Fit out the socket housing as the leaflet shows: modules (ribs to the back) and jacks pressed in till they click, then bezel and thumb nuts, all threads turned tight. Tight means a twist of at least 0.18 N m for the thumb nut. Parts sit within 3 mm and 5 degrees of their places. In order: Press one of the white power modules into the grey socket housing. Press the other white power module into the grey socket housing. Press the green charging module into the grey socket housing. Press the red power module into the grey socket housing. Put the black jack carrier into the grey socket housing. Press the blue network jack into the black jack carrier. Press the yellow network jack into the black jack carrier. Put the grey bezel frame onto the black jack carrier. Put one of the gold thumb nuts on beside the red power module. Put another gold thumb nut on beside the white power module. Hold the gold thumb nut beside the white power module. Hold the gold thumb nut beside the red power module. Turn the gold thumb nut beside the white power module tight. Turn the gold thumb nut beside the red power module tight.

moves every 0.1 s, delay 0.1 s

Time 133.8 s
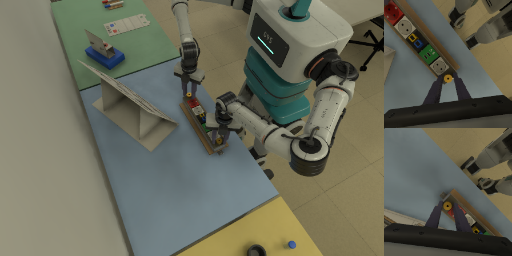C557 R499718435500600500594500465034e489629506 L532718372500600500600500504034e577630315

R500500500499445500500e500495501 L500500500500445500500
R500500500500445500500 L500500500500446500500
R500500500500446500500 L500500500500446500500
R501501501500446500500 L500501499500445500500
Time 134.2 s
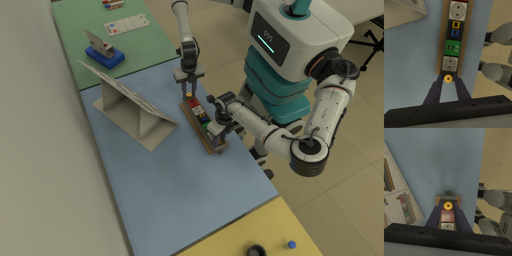C557 R499718435500600499589500546034e489627506 L532718372500600500564500577034e577631315

R500500500500446501500 L500500500500445500500e501503499
R500500500500446501500e500495497 L500500500501446500500
R500499500500445500500 L500499500501446500500
R499499500500445500500 L500499500500446500500e500501500
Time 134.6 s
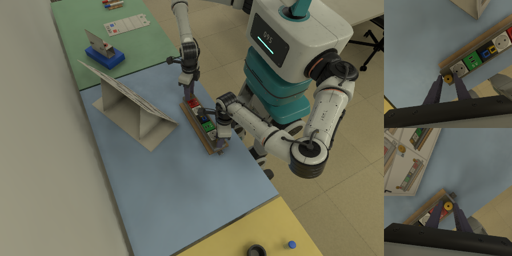C557 R499719435500600500526500597034e489627506 L532719372500600500486500599034e577633315

R500500500500446500500 L500500501500446500500
R500500500500446500500 L500501501500445500500
R500500500500445501500 L501501500500445500500
R500500500500446501500 L500500500500446500500e502502498
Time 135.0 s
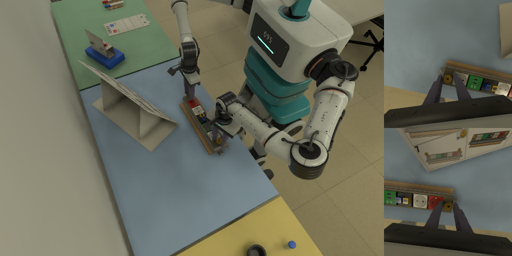C557 R499718435501600500446500584034e489626505 L532719372500600500417500556034e578635314

R500500500500453500500e500496498 L500500500501453500500
R500500500500463500500 L500500500500463500500
R499500500500478500500 L500500500500478500500
R500501500500492500500 L500500500500492500500
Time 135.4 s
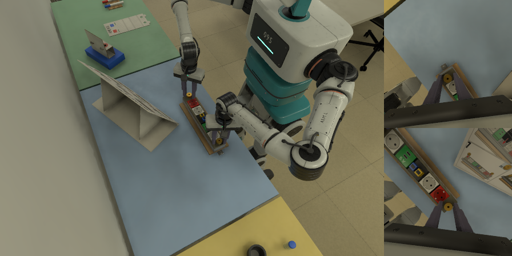C557 R499718435500600500404500529034e489625505 L532718372500600500401500489034e578636314

R500500500
hold
R500500500500500500466 L500500500500500501466
hold
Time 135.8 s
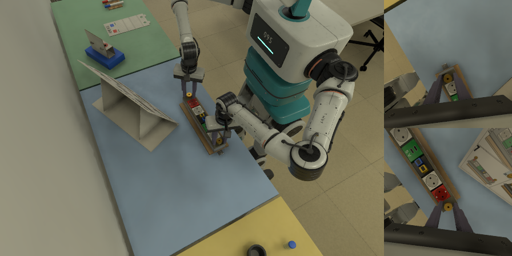C557 R499718435500600500402500522034e489625505 L533718372500600500402500482034e578636314

hold
hold
L499500500
hold
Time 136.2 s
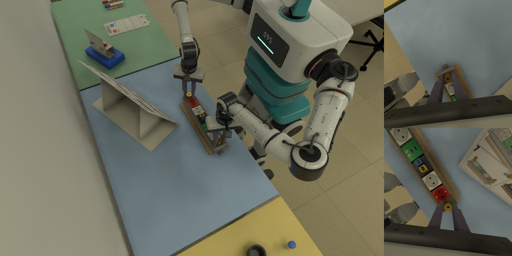C557 R499718435500600500402500522023e489625505 L533718372499600500402499482024e579636314

R501500500500501500500 L499500500500501500500
R501500500500511500500 L499500500500512500500
R501500500500525500500 L499500500500525500500
R501500500500539500500 L499500500500539500500
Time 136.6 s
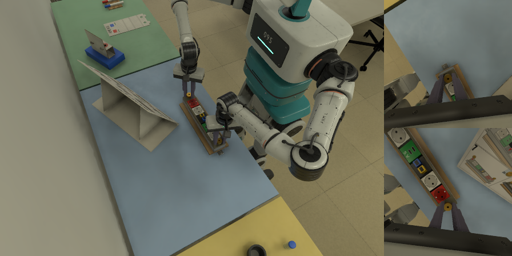C557 R499718435500600500404500528023e489625505 L533718372499600500401499489024e579636314

R501500500500549499500e500500499 L499500500500549500500e498494501
R502500500500554499500 L499500500500554500500
R502500499500555499500 L499500500500555500500
R502500499500555499500 L499500500499555500500
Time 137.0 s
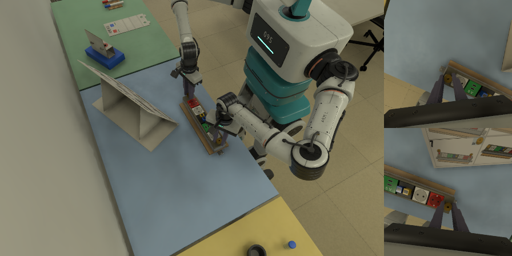C557 R499718435500600500444500583023e489626505 L533719372499600501416499554024e578634314

R502500499500555499500e500501500 L499500500499555500500e496493502
R502500499500555499500 L499500500500555500500
R502500498500555499500 L500500500499556500500
R502500498499555499500 L500500500499556500500
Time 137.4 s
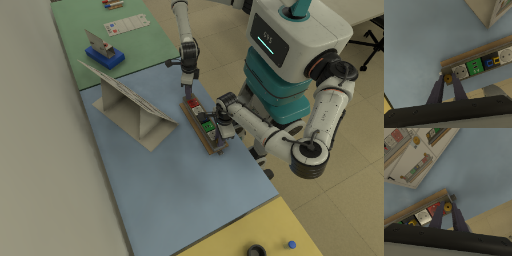C557 R499718436500600500524500597023e489627506 L533719372500600501483499599024e578633314

R502500498499555499500e500501501 L500500500500555500500e497495501
R502500497499555499500 L499500500500554500500
R502500497499555499500 L499500499499554500500
R502500497499555499500 L499500499499554500500e498495501
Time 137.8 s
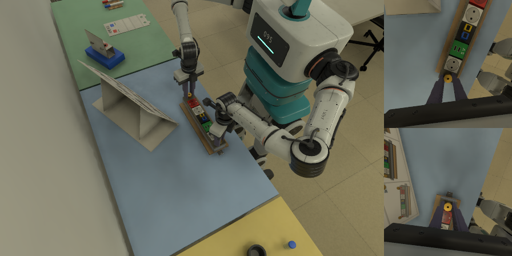C557 R499718436500600501588500548023e489628506 L533719372500600500562500578024e577631315

R501500497499555499500e500500502 L499500499500555501500
R501500497499555500500 L499500499500555501500
R500500497499555500500 L499500499500554500500
R500500497499555500500 L499500499500554501500
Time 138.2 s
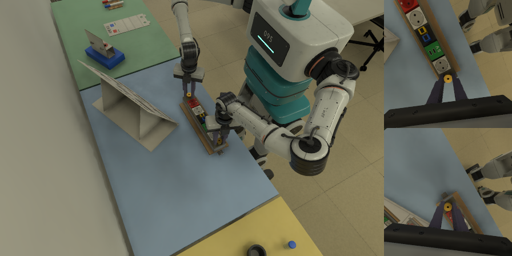C557 R499718436500600500595500467023e489628506 L533719372500600500600500506024e576629315

R500500497499555500500e499504501 L499500499500555501500e499496502
R500500497499555500500 L499500499499555501500
R499500497499555500500 L499500499500554501500
R499500498499555500500e500501500 L499500499500554500500e499496501
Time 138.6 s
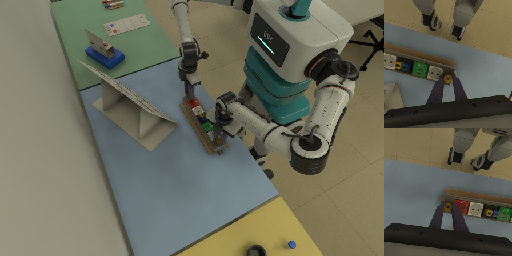C557 R499718436500600500540500408023e489630507 L533719372500600500572500430024e576628315

R499500498499555501500 L499500499500555500500
R499500498500555501500 L499500499500555501500
R499500499500554500500 L499500499500554501500e499497502
R499500499500547500500e500502499 L499500500500547500500
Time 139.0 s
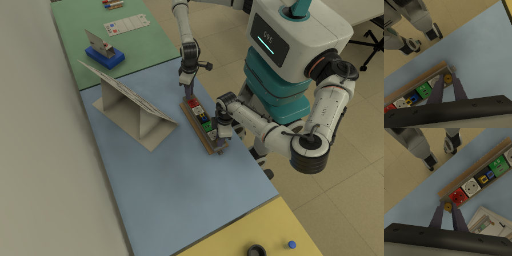C557 R499718435500600500458500409023e489632507 L533719372500600500497500400024e576627316

R499500499500538500500 L499500500500537500500
R499500499500523500500 L499500500500522501500
L499500500500508501500
hold
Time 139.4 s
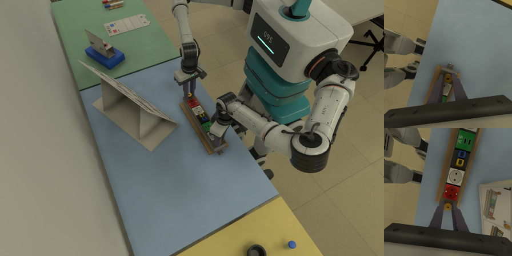C557 R499718435500600500416500445023e489633507 L533719372500600500445500417024e576626316

R500500500
L499500500500500500500
hold
hold
R500500500500500500511 L499500500500500500510
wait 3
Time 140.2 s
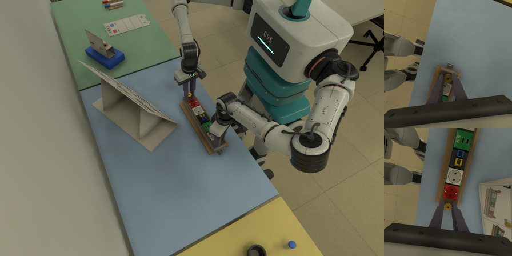C557 R499718435500600500416500446023e489633507 L533719372500600500443500418024e576626316

R500500500500499500500 L500501500500499500500
R500500500500489500500 L500501500500488500500
R500500500500475500500 L501500500500475500500
R500500500500461500500e499495499 L501500500500461500500
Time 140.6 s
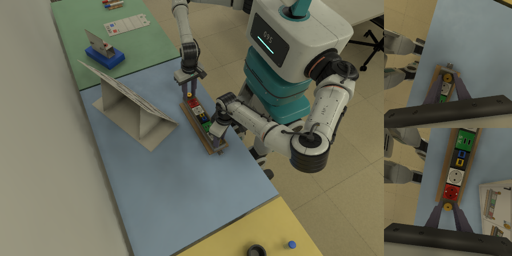C557 R499718435500600500420500441034e489633507 L532719372500600500449500414034e575626316

R500500500500451500500 L500500500500451500500e500502500
R500500500500447500500 L500500500500447500500
R500500500499446500500 L500500500500446500500e500501500
R500500500499446500500 L500500500500445500500
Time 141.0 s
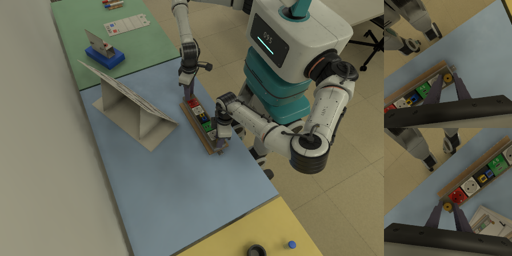C557 R499718435500600500476500403034e489631507 L532719372500600500516500401034e576627316

R500500500500445501500e500497499 L500500500500445500500
R500500499500445501500 L500500500500446500500
R500500499500446500500e500495499 L500500500500446500500e501500498
R500500500500446500500 L500500500500446500500
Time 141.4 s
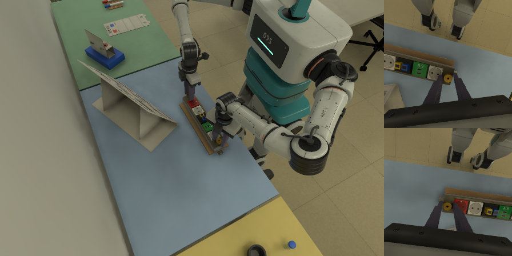C557 R499719435500600500556500417034e489630507 L532719372500600500584500445034e576629315

R500500501500445500500 L500501500500446500500
R500501500500445500500 L500501500500445500500
R499500500500446500500e500496500 L500499500500445500500e501502499
R500500500500446500500 L501500500500446500500
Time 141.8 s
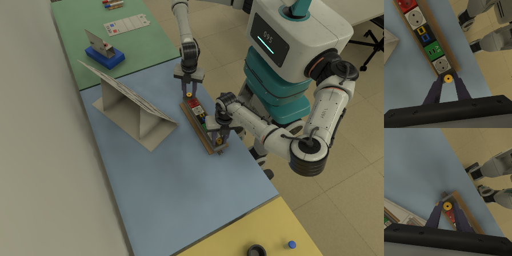C557 R499719435500600500599500486034e489629506 L532719372500600500597500525034e576630315

R500499500500446500500 L500500500500446500500
R500500500500445500500 L500500500500445500500e501503499
R500500500500445500500 L500500500500445500500
R500500500500446500500e500496498 L500500500501446500500
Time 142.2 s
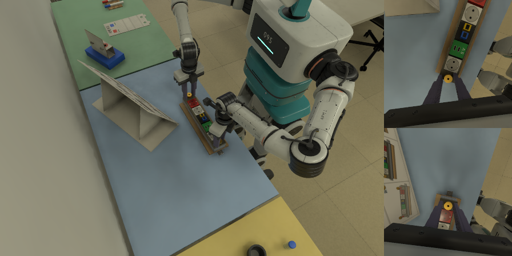C557 R499719435500600500577500563034e489628506 L532719372500600500547500588034e577632315

R500500500500446500500 L500500500501446500500e502502499
R500500500500445500500 L500500500500445500500
R500500500500445500500 L500500500500445500500
R500501500500446500500 L500500500500446500500
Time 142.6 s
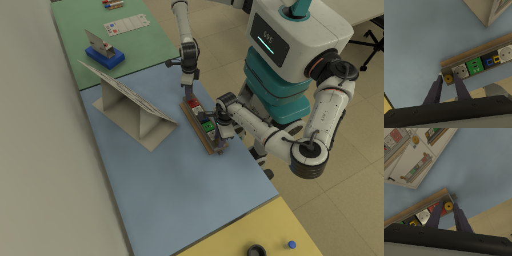C557 R499718435500600500505500600034e489626505 L532719372500600500466500594034e577633315

R500500500500446500500 L500500500500446500500e501502499
R500500500500446500500 L500500500500446500500
R500500500500446500500e500496498 L500500500500446500500
R500499500500453500500 L500500500501453500500
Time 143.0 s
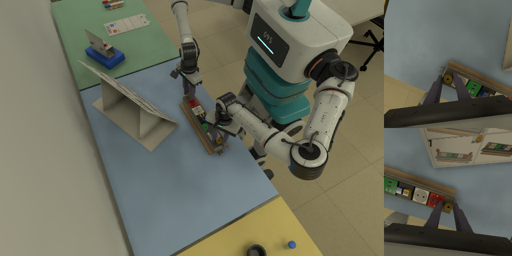C557 R499719435500600500430500571034e489626505 L532719372500600500408500538034e578635314

R500499500500462500500 L500500500501463500500
R500500500500477500500 L500500500500477501500
hold
L500500500500499500500
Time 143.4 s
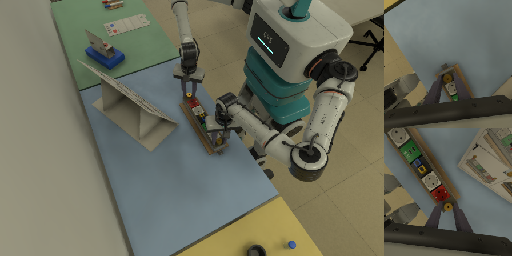C557 R499718435500600500403500522034e489625505 L532719372499600500401499483034e579637314

hold
R500500500500500501466 L500500500500500500466
hold
R500500500500500500500
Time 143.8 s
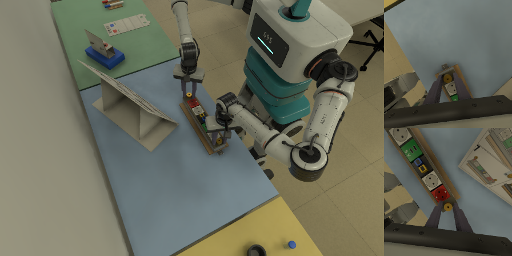C557 R499718435500600500402500522034e489625505 L532719372499600500402499482034e579637314

R501500500
R501500500500501499500 L499500500500501500500
R501500500500511499500 L499500500500512500500e498495501
R501500500500525499500 L499500500500525500500
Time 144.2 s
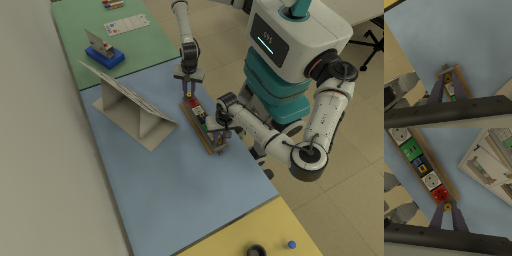C557 R499718435499600500402499522023e489625505 L533719372500600500402500482024e579637314

R501500500500539499500 L499500500500539500500
R502500500500549499500 L499500500500549500500
R502500500500554499500e500500501 L499500500500553500500e497493501
R502500500499555499500 L499500500500555500500
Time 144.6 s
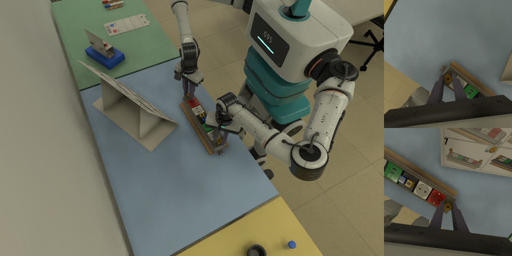C557 R499718435500600501428499569023e489626505 L533719372500600501407500536024e578636314

R502500499499555499500 L499500500500555500500
R503500499499555499500 L499500500499555500500
R503500499499555499500e500501501 L500500500499555501500e497495500
R503500498499555499500 L500500500500555501500
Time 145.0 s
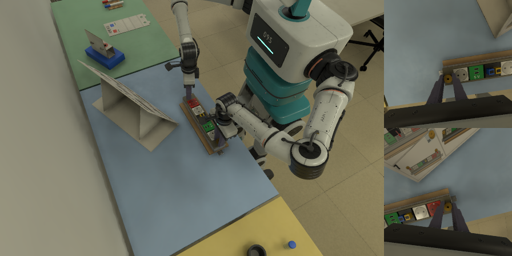C557 R499719435500600501503499600023e489627505 L532719372500600500464500593024e578634314

R503500498499555499500 L500500500500555500500
R502500497499555499500 L500500500500555500500e497495502
R502500497499555500500 L500500500500554500500
R502500497499555500500 L500500499500554500500
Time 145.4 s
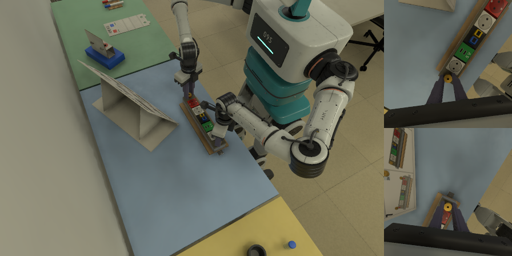C557 R499719436500600501576499565023e489628506 L532719372500600500545500589024e577631315

R502500497499555500500e500501501 L500500499500555500500e499495501
R501500496499555500500 L499500499499555500500
R501500496499555500500 L499500499499554500500
R500500496499555500500 L499500499500554500500
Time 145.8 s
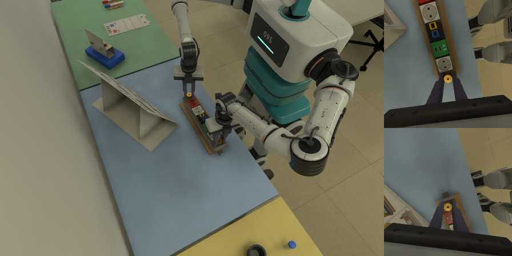C557 R499719436500600500599500488023e489629506 L533719372500600500596500527024e576630315

R500501496499555500500e500502500 L499500499500555500500e499496501
R500501497499555500500 L499500499500555500500
R499501497499555500500 L499500499500554500500e499495501
R499501497499555500500 L499501499500554501500
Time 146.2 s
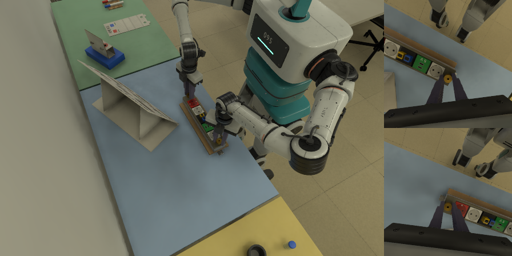C557 R499719436500600500558500418023e489630507 L533719372500600500585500447024e576629315

R499501497500555500500 L499501499500555501500
R499501498500555500500e499501499 L499501499500555500500e498495502
R499501498500555500500 L498501499500555500500
R499501499500555500500 L498501499500554500500
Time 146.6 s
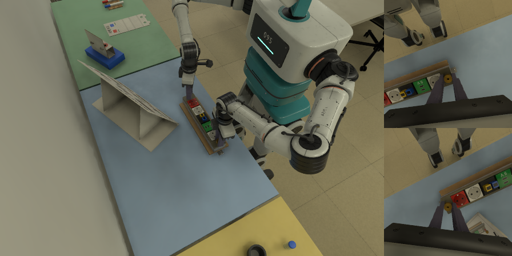C557 R500719435500600500479500402023e489631507 L533719372500600500518500402024e576627316

R499501499500548500500 L498501500500547501500
R499501499500537500500 L499501500500537501500e501497499
R499501500500522500500 L499500500500522500500
R499501500500509500500 L499500500500508500500
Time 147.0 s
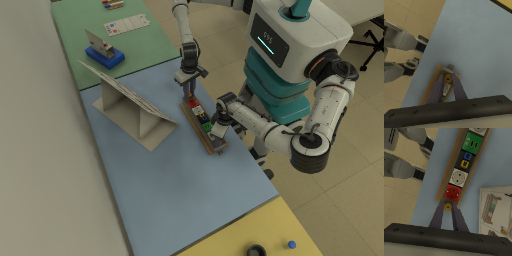C557 R499719435500600500420500440023e489633507 L533719372500600500450500414024e576626316

hold
hold
R500501500500499500511 L499500500500500500510
hold
hold
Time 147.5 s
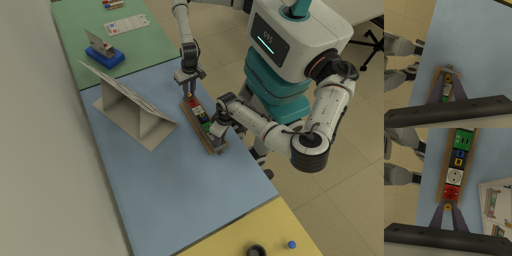C557 R499719435500600500416500446023e489633507 L533719372500600500443500418024e575626316

hold
R499500500
hold
hold
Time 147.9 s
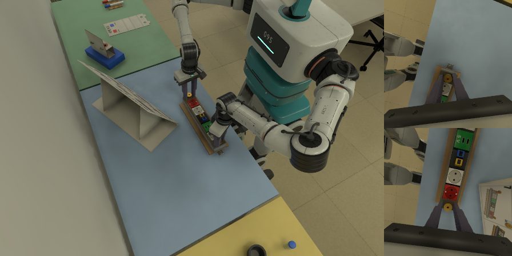C557 R499719435500600500416500446034e489633507 L532719372500600500443500418034e575626316

L500501500
R500499500500495500500 L500501500500495500500
R500500500500482500500 L500500500500482500500
R500500500500468500500 L500500500500468500500
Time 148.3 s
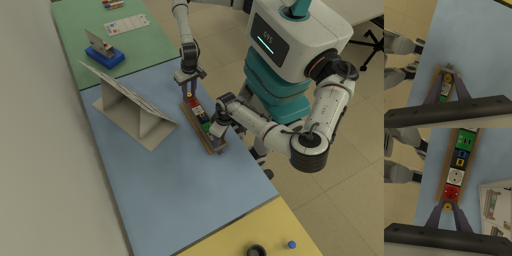C557 R499719435500600500420500440034e489633507 L532719372500600500449500414034e575626316

R500500500500456500500 L501500500500455500500e502501498
R500500500500448501500e499494499 L500500500500448500500
R500500500500445501500 L500500500500445500500
R500500500500445500500 L500500500500445500500
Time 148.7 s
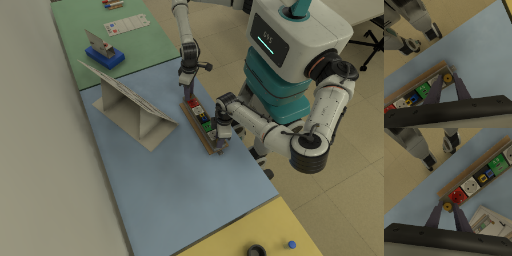C557 R499719435499600500477500403034e489631507 L532719372500600500516500401034e575627316

R500500499500445500500 L500500500500445500500e501502499
R500500500500445500500 L500500500500445500500
R500500500500445500500e500496499 L500500500500445500500
R500500500500445500500 L500500500500445500500e500501500
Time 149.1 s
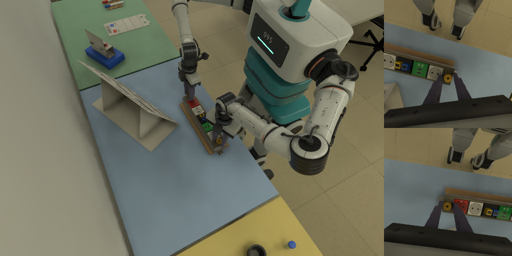C557 R499719435500600500557500418034e489631507 L532719372500600500584500446034e576628315

R500500500500445500500 L500500500500445500500
R500500500499445500500 L500500500500445500500
R501501500500445500500 L501501500500445500500
R500500500500445500500e500496498 L500500500500445500500e500502499
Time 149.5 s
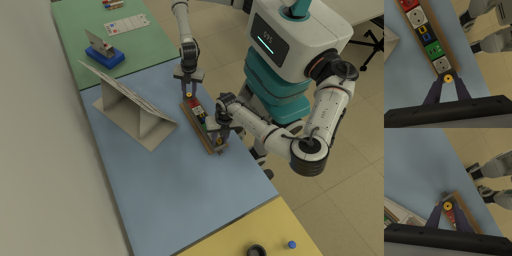C557 R499719435500600499599500488034e489629506 L532719372500600500596500527034e576630315

R500500500500445500500 L500500500500445500500
R500500500500445500500 L500500500500445500500
R500500500500445500500 L500500500500445500500
R500500500500445500500e500496499 L500500500500445500500e501503500
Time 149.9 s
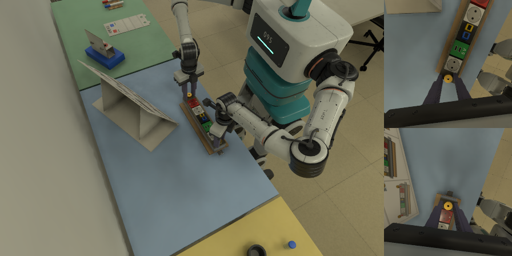C557 R499719435501600500575500566034e489628506 L532719372500600500544500590034e577632315

R500500501500445500500 L500500500501445500500
R500499500500445500500 L500500500501445500500e502503499
R500500500500445500500 L500500500500445500500
R500500500500448500500 L500500500500448500500
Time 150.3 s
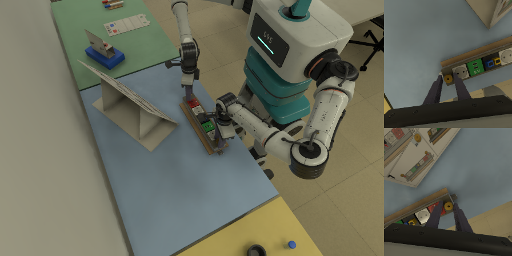C557 R499719435501600500501500600034e489627505 L532719372500600500462500593034e578633314

R500500501500457500500e500496499 L500500500500457500500e501501499
R500500500500469500500 L500500500500470500500
R500500500500485500500 L500500501500485500500
hold
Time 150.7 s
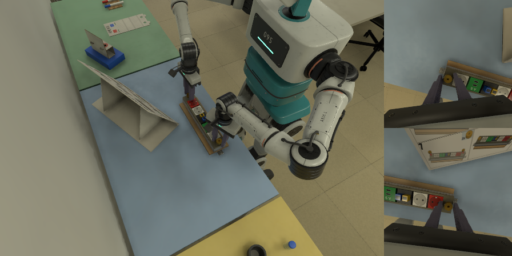C557 R499719435501600500447500585034e489626505 L532719372500600500418500558034e578634314

R500500500
hold
R500500500500500500466 L500500500501500500466
hold
L500500500500500500500
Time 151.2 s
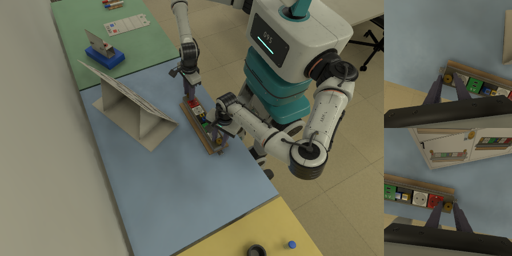C557 R499719435501600500446500584034e489626505 L532719372500600500418500557034e578635314

R501500498
hold
hold
R501500498499505500500 L499500500500505500500
R501500498499517500500 L499500500500518500500
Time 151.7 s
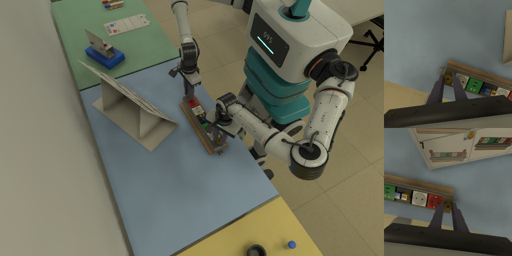C557 R499719435500600501446500584023e489626505 L533719372500600500417500556024e578635314

R501500498499531500500 L499500500500531500500
R501500498500543500500 L499500500500543500500
R501500498500550500500e500499501 L500500500500551500500e498495502
R501500498500553500500 L500500500500553500500
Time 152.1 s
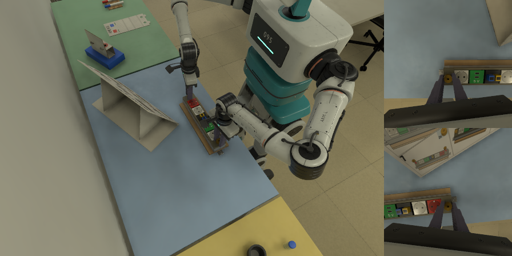C557 R499719435501600501486499599023e489627505 L533719372500600500449500586024e578634314

R501500498500554500500 L500500500500553500500
R501500498500553500500 L500500500500553500500e497493501
R501500498500553500500 L500500500500553500500
R501500498500554500500e500502500 L500500500500553500500
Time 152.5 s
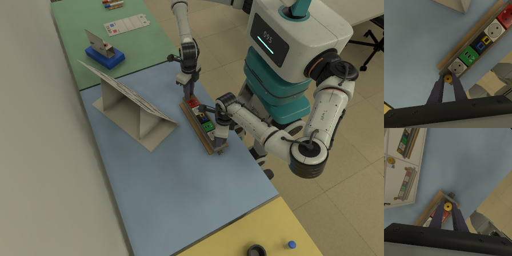C557 R499719435501600500562499579023e489628506 L533719372500600500527500596024e577632315

R501500498499553500500 L500500499500553501500
R501500498499553500500 L500500499500553501500e499494501
R501500498500554500500 L499500499499553500500
R501500498500554500500 L499500499499553500500
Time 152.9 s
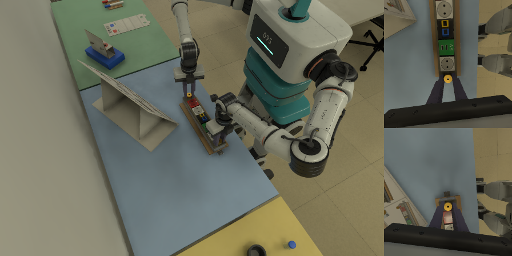C557 R499719435500600500599500510023e489628506 L533719372500600500588500547024e577630315

R501500498499550500500 L499500499500550500500
R501500498499541500500e500502501 L499500499500542501500
R501500498499530500500 L499500499500530501500
R501500498499515500500 L499500499500514500500
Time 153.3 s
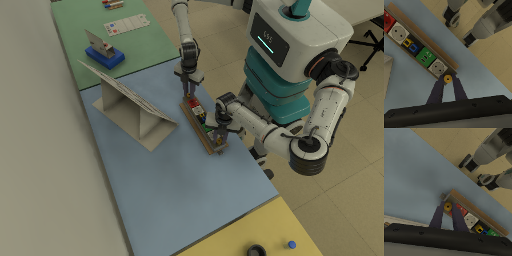C557 R499719435500600500581500441023e489630507 L533719372500600500597500475024e576629315

hold
L499500499500500501500
hold
hold
L499500499500506501500
